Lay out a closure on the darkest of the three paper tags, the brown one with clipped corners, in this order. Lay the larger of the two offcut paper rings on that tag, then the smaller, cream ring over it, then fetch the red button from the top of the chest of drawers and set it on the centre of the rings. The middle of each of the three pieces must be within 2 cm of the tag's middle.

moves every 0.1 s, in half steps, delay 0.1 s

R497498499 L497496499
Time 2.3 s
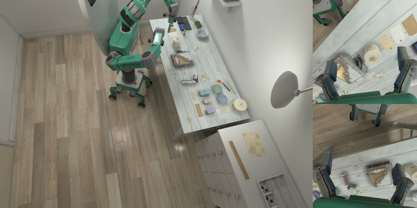C567 R527795505500600500526500597116e505726424 L562803589500600500526500596116e517740661

B500497502
B501490508
B502480516
B504469523
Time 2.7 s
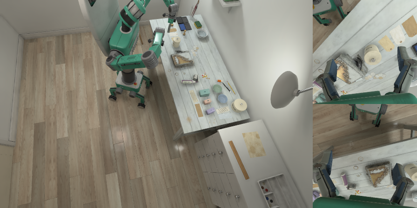C567 R527795505500600499524501597116e506726423 L560803590500600500525500597116e516740660

B505459530
B506452536
B507445542
B508440546
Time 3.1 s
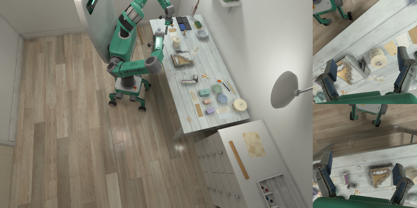C567 R526795493500600500515500599116e512726410 L551803581500600500515500599116e502739648

B509437550
B510435552
B510433552
B509433551
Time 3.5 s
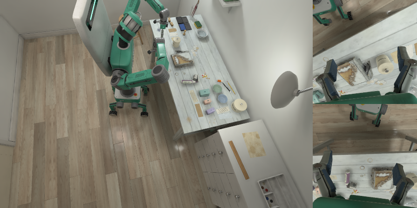C567 R527795477500600500500500600116e525726394 L538803568500600500500500600116e480739628

B509435550
B509439548
B508444543
B506451538
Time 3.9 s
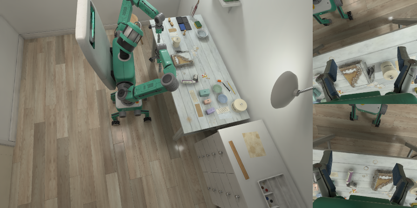C567 R530795461500600500485500599116e541726380 L528803552500600500486500599116e460740604

B505459532
B504468525
B503477518
B501487510
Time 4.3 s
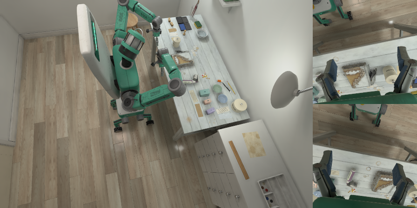C567 R533795452500600500477500597116e552726373 L523803543500600500477500597116e450741586

hold
hold
hold
hold
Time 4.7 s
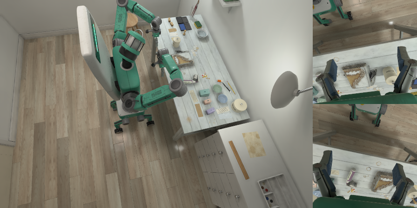C567 R533795452500600500475500597116e554726372 L522803543500600500476500597116e448741583

hold
hold
R510498470501508502496 L508502482500508500500
R522500446501516504490 L517510472500516500500
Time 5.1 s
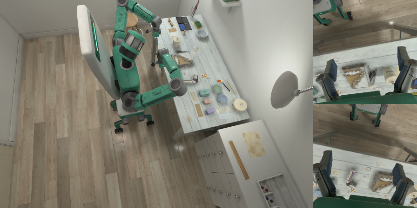C567 R533795452500600500476500597116e554726371 L522803542500600500476500597116e448740583

R534502422504524505500 L528518461500524500500
R541504407502528506483 L534522455500532500500
R545504399503532507500 L536526450498534501500
R547504398503532507493 L538528449498534501500
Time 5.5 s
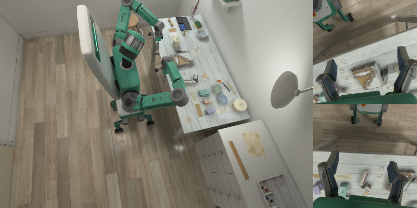C567 R543796432495600503498497600099e556729347 L530809533499600499499501600116e462734578

R546506397500532506500 L536528450498536501500e569498478
R545504399500532506493 L537528451499536498500e567504479
R545504399503534507500 L537528451499536498500e568504476
R547504398503534507493 L537528451497536499500
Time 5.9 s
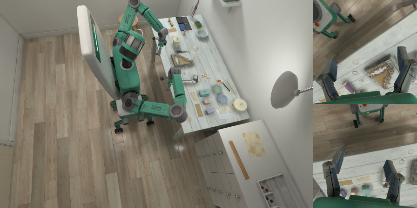C567 R552797413491599506519496598085e553733328 L537815524498600499523501597116e473733574

R546506397500532506500 L538528449497536499500
R545504399500532506493 L539528451497534499500
R545504399500532506500 L537526451498534501500
R547504398500532506493 L537528451500536500500e564520465
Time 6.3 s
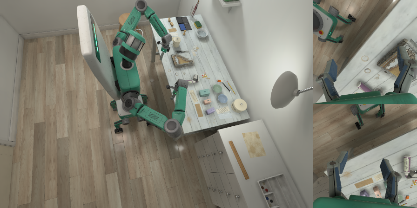C567 R562799391488599511543495590072e545741306 L546822513497600498548503588116e487734567

R547504398502532506500 L536528450499536498500
R547504400502532506493 L537528451497534499500
R545502401500534506500 L537528451497534499500
R545502401500532506494 L538530453498536501500
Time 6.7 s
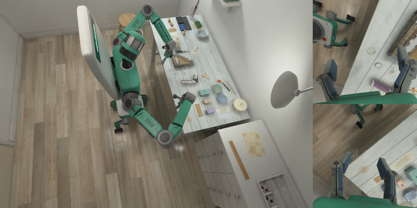C567 R572801369486598516564496577058e534751291 L554828502496600499569504572116e500738559

R544504404500530506500 L538528453498536501500e553534460
R543502411500530506497 L538528453497534499500e549536460
R534500431500524504500 L536530454499534498500e547536456
R521498455499516503500 L535528457499536498500
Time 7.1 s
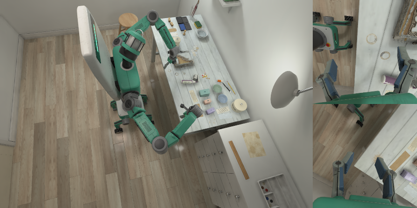C567 R582802347485596522581499559050e525759282 L564836490495600499588505548116e514746547

R510496481 L526518467497536499500
L515512479497532499500
R497494503 L513514484497524499500
L516520481499516498500
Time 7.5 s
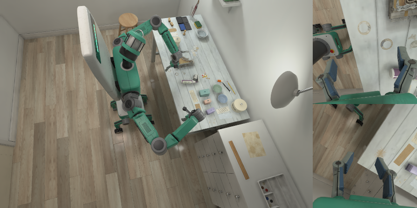C567 R584802344485596522583500556050e524759282 L568840484495600499596505528116e518750543

R498496501 L515536479500508500500
L514548480e525540471
L508548488e517538483
L503538497e512528487
